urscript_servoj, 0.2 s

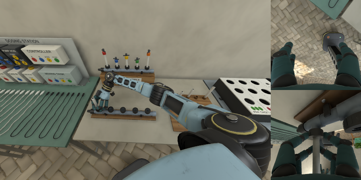R joints 58 15 -59 58 -80 80 10, 517 22 882, -26 69 -67, -94 -35 0, 30, tips 19 -22 130, 19 23 131, -19 6 126, -19 -6 126. L joints 120 95 -96 127 -77 111 -56, 327 377 1068, 0 0 -100, 0 -100 0, 112, tips 19 66 131, 19 -66 131, -19 -66 131, -19 66 131. Torso joints 688. Base. Head -29 47. Camera 122 -37 1389, 59 -34 -73, -49 -87 0
servoj([1.0199, 0.2670, -1.0359, 1.0141, -1.3926, 1.3893, 0.1660]) # right
rq_move(187) # right
set_thumb([0.019, -0.022, 0.130]) # right
set_index([0.019, 0.023, 0.131]) # right
set_middle([-0.019, 0.006, 0.126]) # right
set_ring([-0.019, -0.006, 0.126]) # right
servoj([2.0961, 1.6545, -1.6756, 2.2098, -1.3469, 1.9291, -0.9720]) # left
rq_move(0) # left
set_thumb([0.019, 0.066, 0.131]) # left
set_index([0.019, -0.066, 0.131]) # left
set_middle([-0.019, -0.066, 0.131]) # left
set_ring([-0.019, 0.066, 0.131]) # left
set_torso([0.688])
set_base([0.000, 0.000, 0.0000])
set_head([-0.5125, 0.8179])

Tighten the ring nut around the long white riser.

servoj([0.9047, 0.4442, -1.0371, 1.3695, -1.5170, 1.1005, 0.5650]) # right
rq_move(221) # right
set_thumb([0.019, -0.009, 0.126]) # right
set_index([0.019, 0.000, 0.123]) # right
set_middle([-0.019, 0.002, 0.124]) # right
set_ring([-0.019, -0.001, 0.124]) # right
servoj([2.0951, 1.6514, -1.6767, 2.2067, -1.3481, 1.9281, -0.9727]) # left
set_base([0.000, 0.000, 0.0001])
set_head([-0.5112, 0.8179])
